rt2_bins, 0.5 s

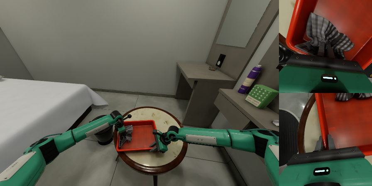R 492 -85 509, -1 58 -81, 100 5 3, 17. L 623 125 495, 8 -17 -98, -92 -39 -1, 9. Base. Head 0 32. Camera 143 -1 1182, 85 0 -53, 0 -100 0

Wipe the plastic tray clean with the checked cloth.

0 128 128 128 128 128 128 254 55 124 129 126 127 128 245 128 128 128 128 128
